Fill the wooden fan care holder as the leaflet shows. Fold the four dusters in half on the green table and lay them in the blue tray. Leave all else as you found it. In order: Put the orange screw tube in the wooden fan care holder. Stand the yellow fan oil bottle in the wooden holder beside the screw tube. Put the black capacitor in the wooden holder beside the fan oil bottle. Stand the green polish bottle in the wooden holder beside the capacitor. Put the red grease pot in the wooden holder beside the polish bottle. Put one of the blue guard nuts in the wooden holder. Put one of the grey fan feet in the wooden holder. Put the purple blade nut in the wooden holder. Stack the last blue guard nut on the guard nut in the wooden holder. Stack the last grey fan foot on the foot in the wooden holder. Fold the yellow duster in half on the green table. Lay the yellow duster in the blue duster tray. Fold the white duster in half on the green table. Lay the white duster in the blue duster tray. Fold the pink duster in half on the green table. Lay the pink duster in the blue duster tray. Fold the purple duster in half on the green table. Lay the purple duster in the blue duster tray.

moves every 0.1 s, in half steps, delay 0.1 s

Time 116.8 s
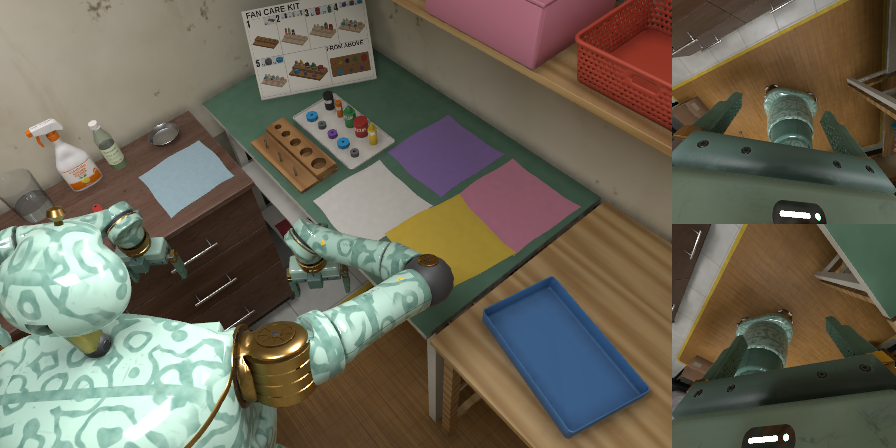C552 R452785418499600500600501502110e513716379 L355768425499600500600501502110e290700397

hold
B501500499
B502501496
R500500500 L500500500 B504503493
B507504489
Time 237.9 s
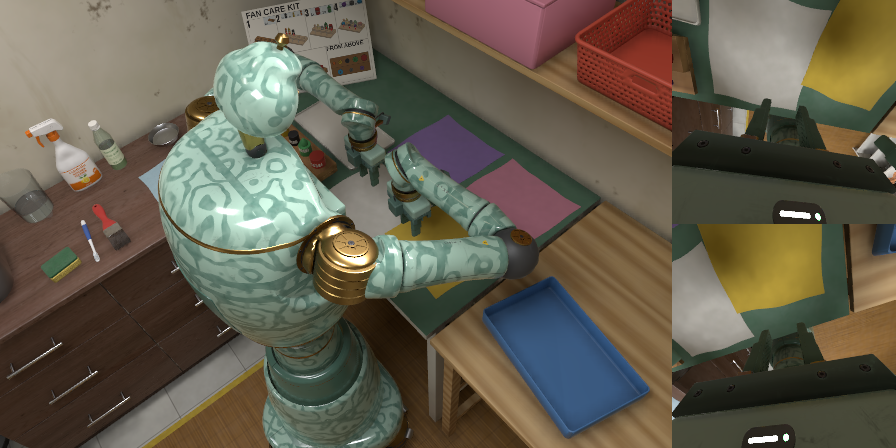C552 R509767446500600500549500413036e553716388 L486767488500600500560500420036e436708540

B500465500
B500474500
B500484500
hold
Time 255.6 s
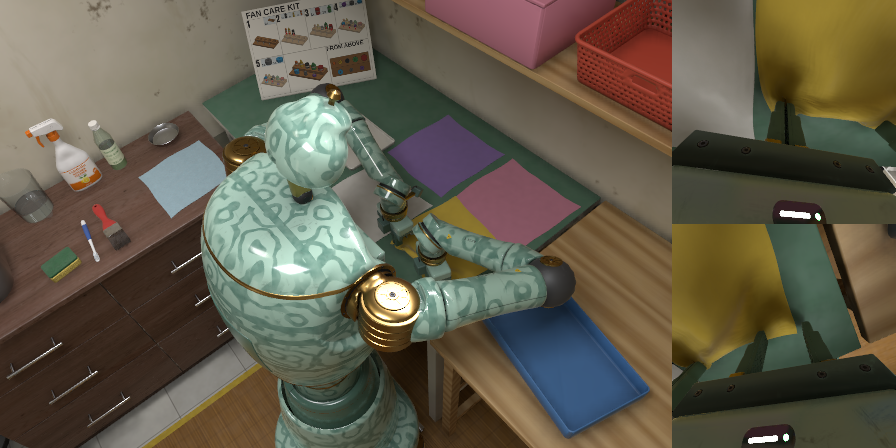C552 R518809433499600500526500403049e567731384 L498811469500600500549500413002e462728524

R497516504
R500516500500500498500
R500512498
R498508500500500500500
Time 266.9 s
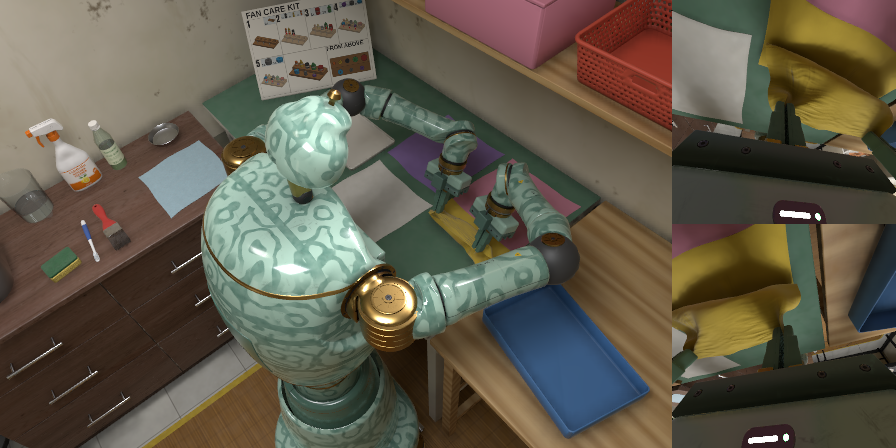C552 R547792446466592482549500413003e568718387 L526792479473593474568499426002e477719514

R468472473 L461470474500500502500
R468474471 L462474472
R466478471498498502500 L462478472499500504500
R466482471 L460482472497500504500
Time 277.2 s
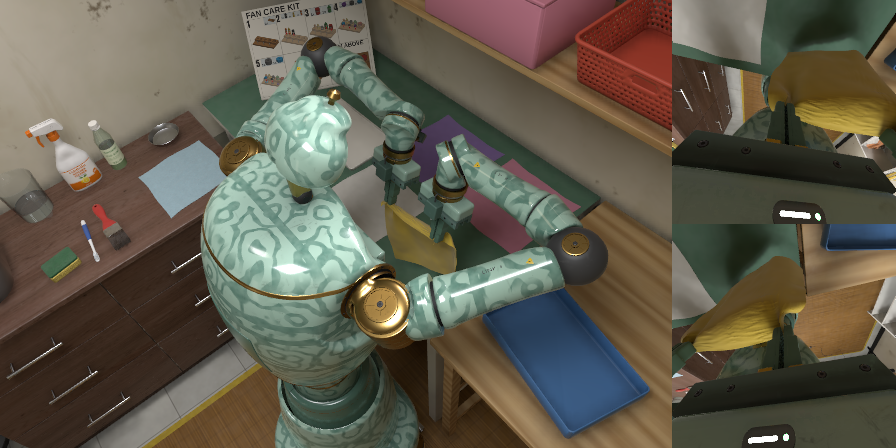C552 R520749425480597485561500420003e570693372 L497752457480597485560500420002e464693522

hold
hold
hold
hold
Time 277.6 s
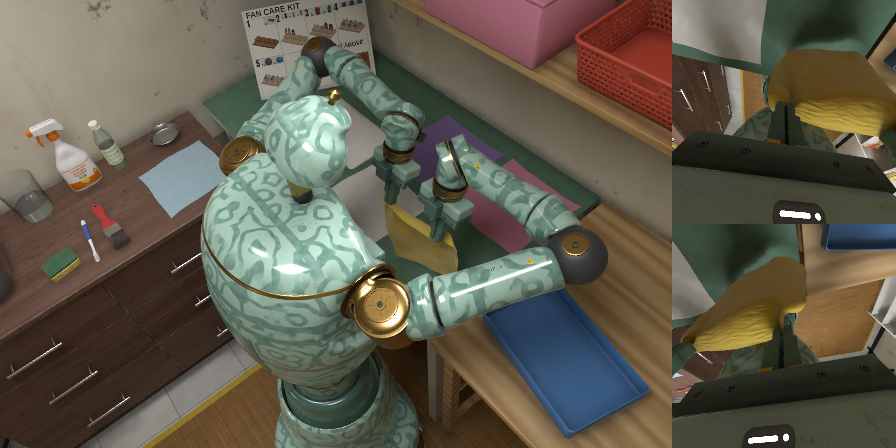C552 R520749425480597485561500420003e570693372 L497752457480597485560500420002e464693522

hold
hold
hold
hold
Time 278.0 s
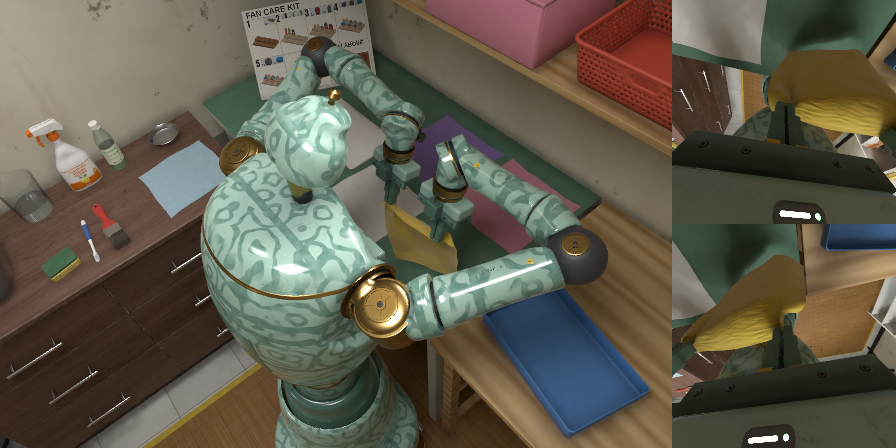C552 R520749425480597485561500420003e570693372 L497752457480597485560500420002e464693522

hold
hold
hold
hold
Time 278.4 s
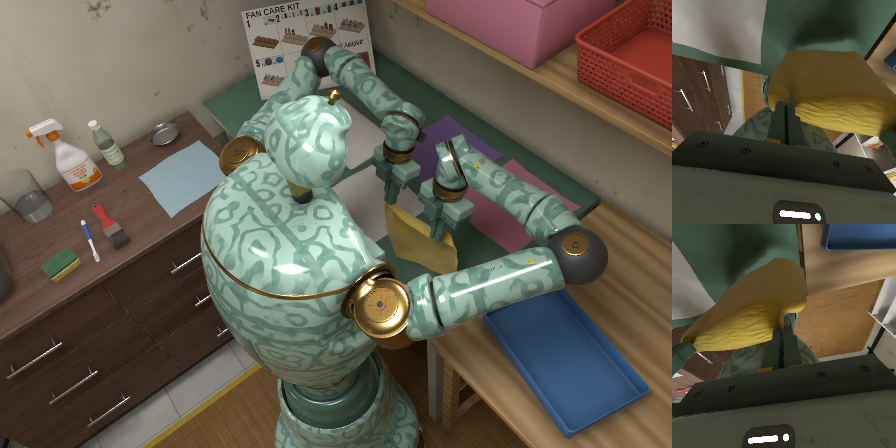C552 R520749425480597485561500420003e570693372 L497752457480597485560500420002e464693522

hold
hold
hold
hold
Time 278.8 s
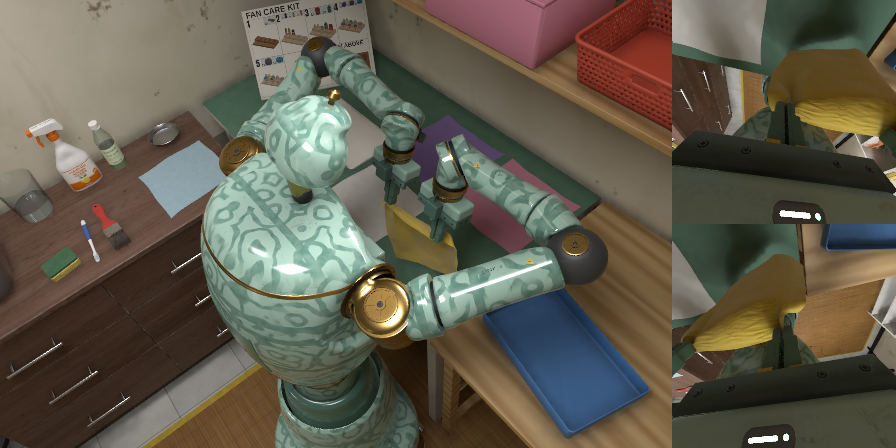C552 R520749425480597485561500420003e570693372 L497752457480597485560500420002e464693522

R504504503 L500496502
R505512505498500502500 L503492507500500502500
R507516507 L505490509
R507516507498500502500 L507494509498500502500
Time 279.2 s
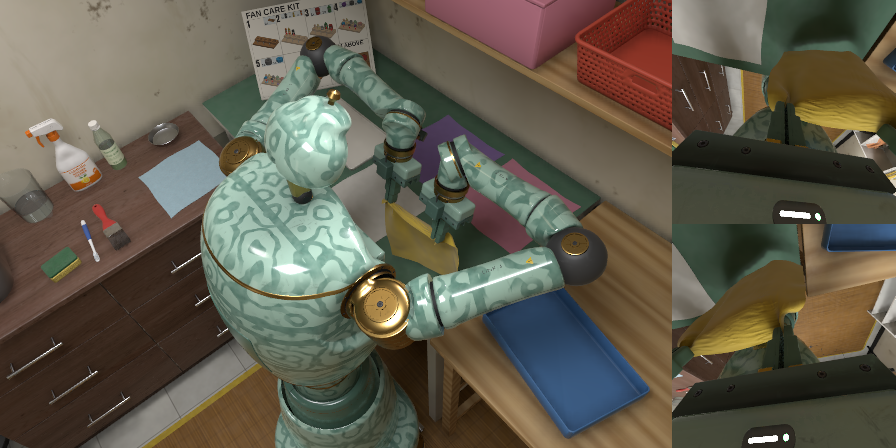C552 R521751426479597484561500420003e570694372 L497751458480597484560500420002e463693522

R514518512498502502500 L514504512497500504500
R524522518497502504500 L521518519499498504500
R529524521497502504500 L527524522499498504500
R531522521498504502500 L529526523497498504500
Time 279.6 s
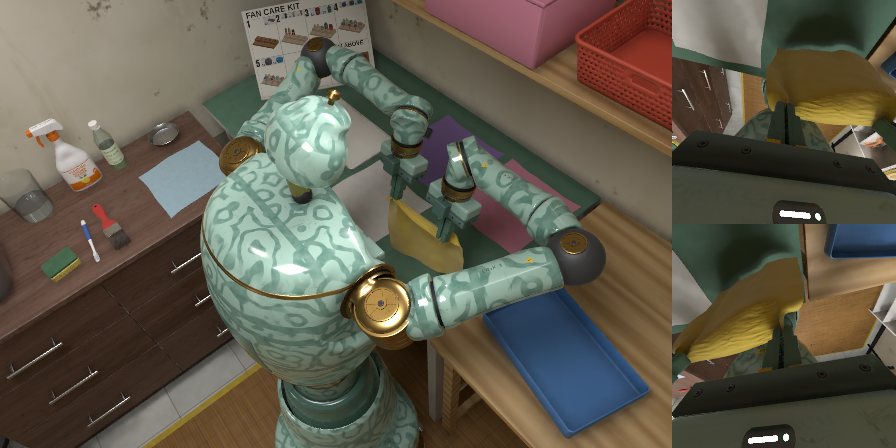C552 R525755430477596483560501420003e570696374 L501753461478596483561500421002e463694522

R529522521496504501500 L527524522497498504500
R529524521496502501500 L527526522497498504500
R527530520498502502500 L527532522500498502500
R528536518500502502500 L525538520500498502500
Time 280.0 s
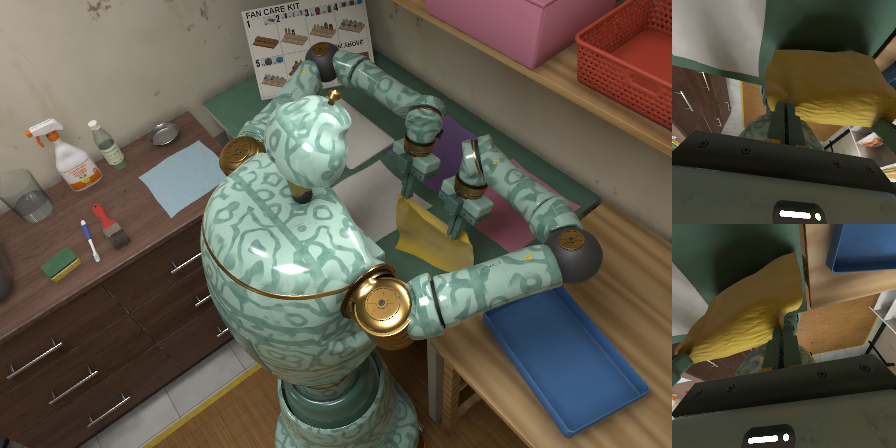C552 R531760434475595482558500419003e570699376 L507758466475595480562499422002e465697522

R526538518500502502500 L523540520500498502500
R526540518498502500500 L523540520500498502500
R526540518498502500500 L523542520500498502500
R526540518 L523542520500498502500
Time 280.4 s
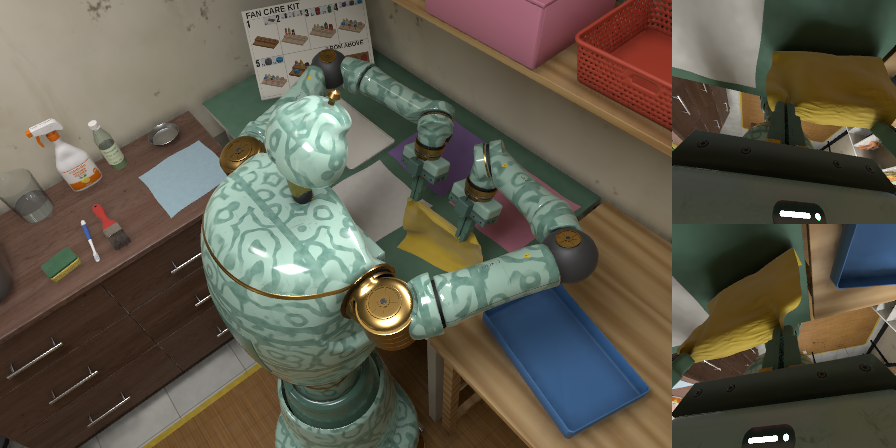C552 R537768438473594481557500418003e570703379 L513767470474594478563500423002e468702521

R526540518498502502500 L523542520
R526538518 L523540520500498500500
R526540518500504500500 L523540520500498502500
R526540518500504500500 L523542520500498502500
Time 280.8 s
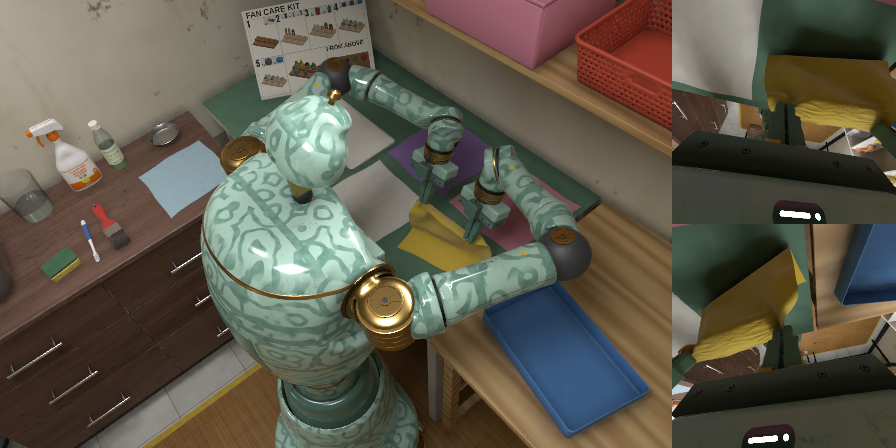C552 R542777443471594480556500417003e570708383 L518776474473594477565500424002e471707520

R528540518 L525542520500498502500
R528538518498502500500 L525542520500498500500
R526538518498502502500 L523542520500498500500
R524536518 L521538519500498502500
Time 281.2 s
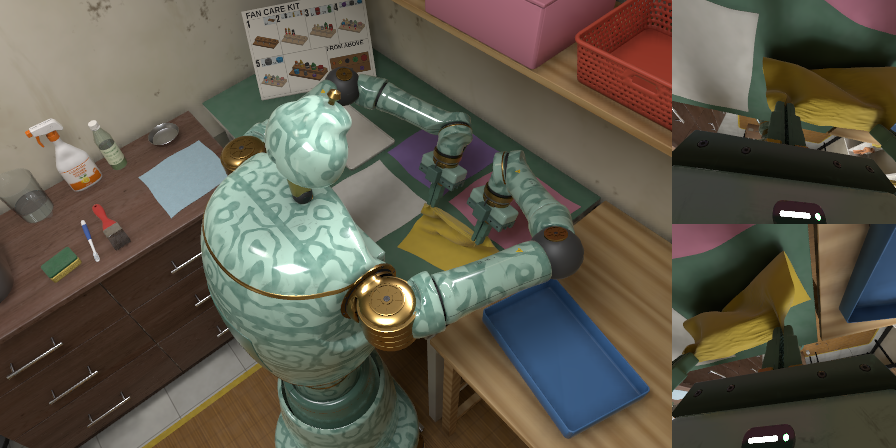C552 R548785447469593480554500416003e569712387 L524784478473593476566500425002e474712517

R515524510 L512524512
L503508505
hold
R500500498
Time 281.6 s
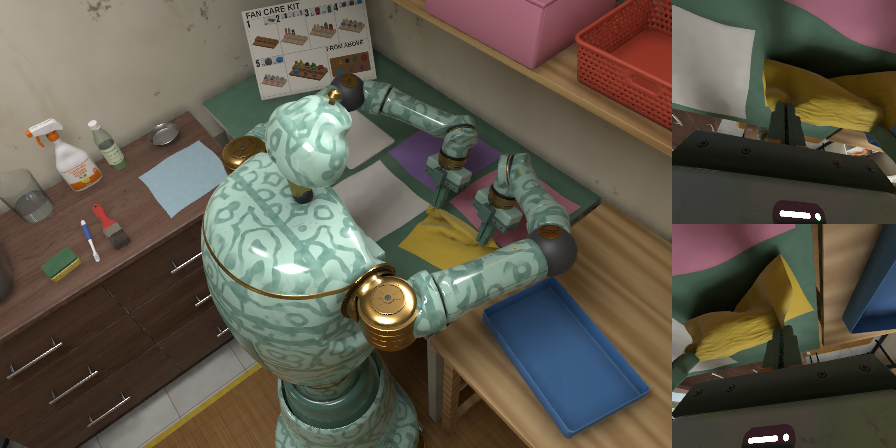C552 R550789449469593480554500416003e567715390 L526788480472593475566500425002e476715515

hold
L500500502500500500500
L498500500
hold
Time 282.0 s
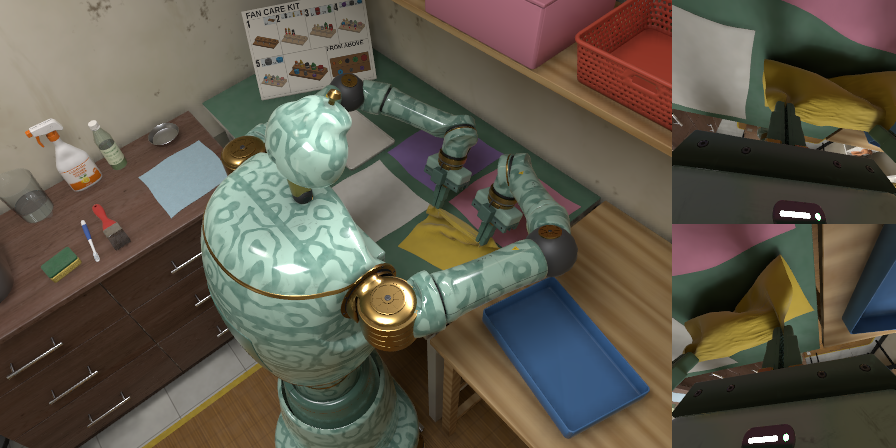C552 R550789449469593480554500416003e568716390 L526788480472593475566499425002e476715515

R501502496500498498500 L495502495502498498500
R501504494503488494500 L486506484505492495500
R501504492505480491500 L480508475507488493500
R501504492507478491500 L476508472509488493500
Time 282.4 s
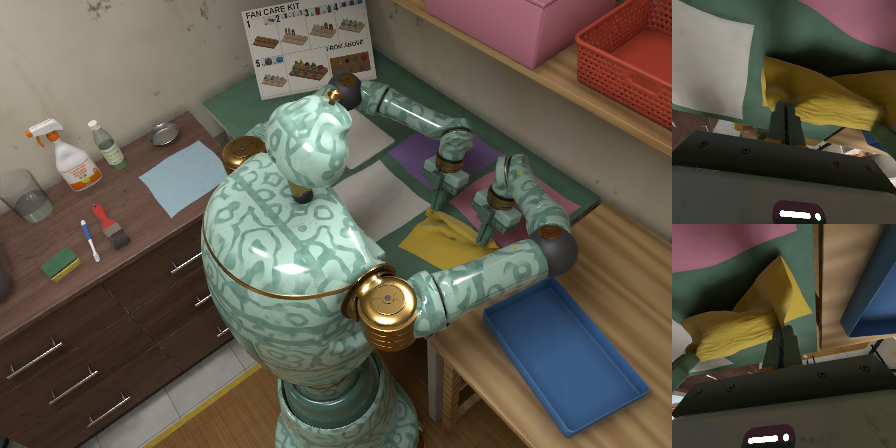C552 R550790448472594480559500419003e568715390 L525789478476594476569500428002e475716516

R501506492507478491500 L478508470509488493500
R501506490507478491500 L478508470507486493500
R498508490507480491500 L478512472507488493500
R490514484507488491500 L479516477509492493500
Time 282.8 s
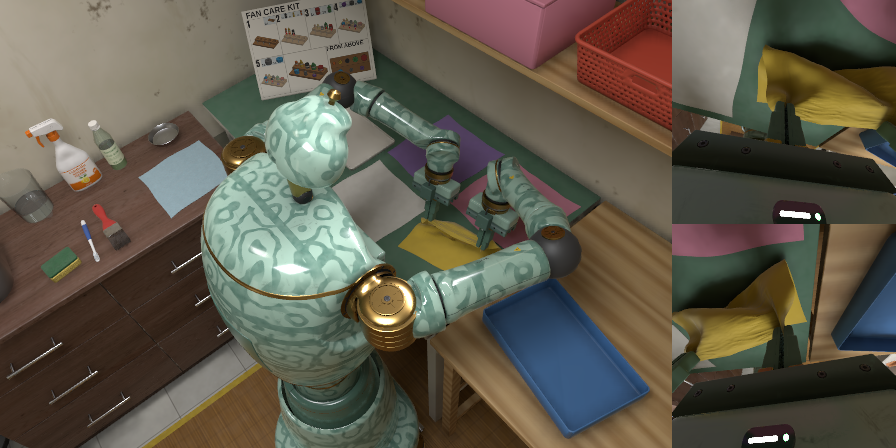C552 R550791446483597482573501431003e569714387 L520792471484597481576500435002e471717519

R485520478507494491500 L479520477509496493500
R484522475507496491500 L481522477509498493500
R483522477509496491500 L481524479509498493500
R483522477509496493500 L479524479509498493500
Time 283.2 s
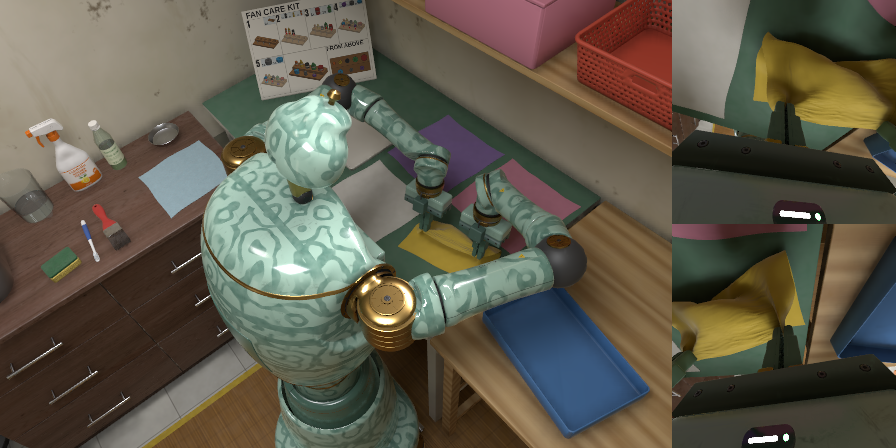C552 R547795442489599487575500434003e570715384 L517796467489598486577500436002e471718519

R485524480507498493500 L481524479509498493500
R489526482507498493500 L485526481509498493500
R490528484507498493500 L486528486509498493500
R490530486507500491500 L488530488509500493500
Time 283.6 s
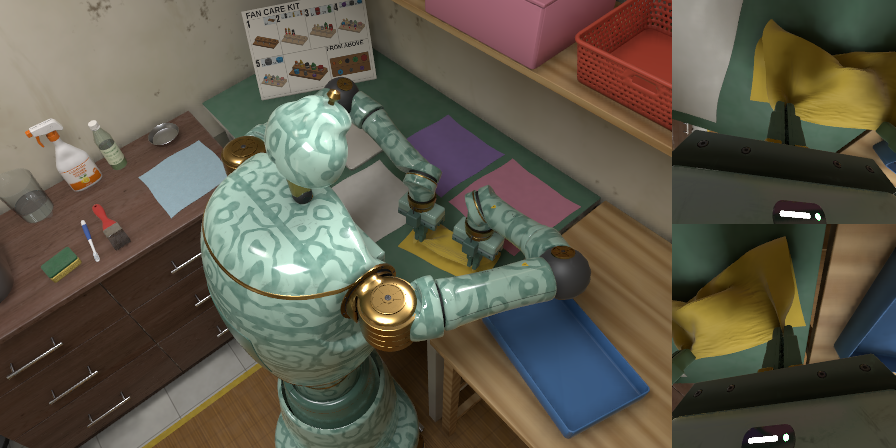C552 R544801438494600493577501436003e571717379 L513801463495600492578499437002e472720518

R490530486507500491500 L488530488509500493500
R490528486509500493500 L488530486509500493500
R494522489507500495500 L490524488507500495500
R497512493 L493512493504500499500
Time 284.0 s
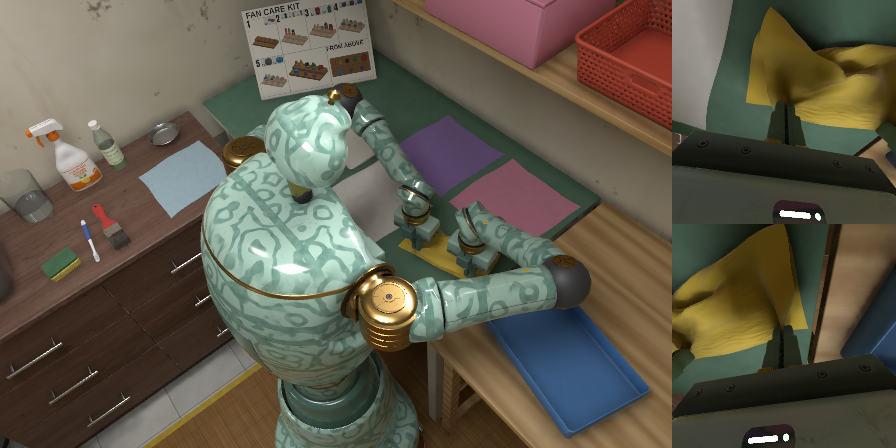C552 R542807436499600499578500437003e571721377 L511807460500600499578499437002e474723516

hold
hold
hold
hold
R503506496500500498508 L493506503500500500510
